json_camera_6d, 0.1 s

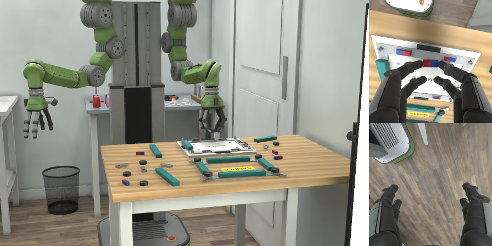R -603 34 1969, 1 98 21, -16 21 -96, 126, tips 18 -74 147, 18 74 147, -18 74 147, -18 -74 147. L 122 28 2027, 4 100 9, 94 -6 35, 28, tips 19 22 146, 18 -22 146, -18 -16 145, -18 16 145. Base. Camera 509, 0 -98 -20
{"right": {"position": [-0.603, 0.034, 1.969], "rotation": [0.986, 0.029, -0.162, -0.164, 0.206, -0.965], "gripper": 0.126, "thumb": [0.018, -0.074, 0.147], "index": [0.018, 0.074, 0.147], "middle": [-0.018, 0.074, 0.147], "ring": [-0.018, -0.074, 0.147]}, "left": {"position": [0.122, 0.028, 2.027], "rotation": [-0.352, -0.069, 0.934, 0.935, -0.063, 0.348], "gripper": 0.028, "thumb": [0.019, 0.022, 0.146], "index": [0.018, -0.022, 0.146], "middle": [-0.018, -0.016, 0.145], "ring": [-0.018, 0.016, 0.145]}, "base": [0.000, 0.000, 0.000]}

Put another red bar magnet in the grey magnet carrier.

{"right": {"position": [-0.603, 0.034, 1.969], "rotation": [0.986, 0.029, -0.161, -0.164, 0.207, -0.965], "gripper": 0.126, "thumb": [0.018, -0.074, 0.147], "index": [0.018, 0.074, 0.147], "middle": [-0.018, 0.074, 0.147], "ring": [-0.018, -0.074, 0.147]}, "left": {"position": [0.161, 0.035, 2.040], "rotation": [-0.244, -0.076, 0.967, 0.969, -0.050, 0.241], "gripper": 0.013, "thumb": [0.019, 0.015, 0.145], "index": [0.018, -0.014, 0.144], "middle": [-0.018, -0.014, 0.144], "ring": [-0.018, 0.014, 0.143]}, "base": [0.000, 0.000, 0.000]}
